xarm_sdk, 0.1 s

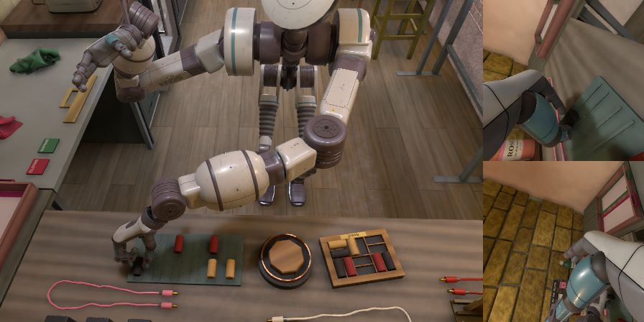R 526 -485 455, 92 37 15, 40 -86 -32, 119, tips 21 -14 152, 30 130 154, 6 130 155. L 858 -421 39, 47 2 -88, -6 100 -1, 13, tips 21 -35 153, 23 -81 155, 8 -54 93. Base. Camera 1211 -49 981, -61 -9 -78, -10 99 -4
right.set_servo_cartesian([526.3, -485.5, 454.7, -64.2, -69.4, -92.1])
right.set_gripper_position(850)
right.move_thumb(21.3, -13.6, 151.9)
right.move_index(29.9, 129.6, 153.6)
right.move_middle(5.7, 130.2, 154.5)
left.set_servo_cartesian([858.0, -420.9, 39.5, -179.6, 27.9, -176.6])
left.set_gripper_position(92)
left.move_thumb(21.5, -34.5, 153.1)
left.move_index(23.3, -81.4, 154.8)
left.move_middle(8.1, -54.3, 93.2)
base.move(0.0, 0.0, 0.0)

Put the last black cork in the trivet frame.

right.set_servo_cartesian([526.2, -485.4, 454.7, -64.2, -69.4, -92.1])
left.set_servo_cartesian([858.1, -420.8, 33.3, -179.6, 28.0, -176.6])
left.move_thumb(21.7, -35.3, 152.6)
left.move_index(23.0, -81.7, 154.4)
left.move_middle(8.0, -54.3, 93.3)
base.move(0.0, -0.1, 0.0)
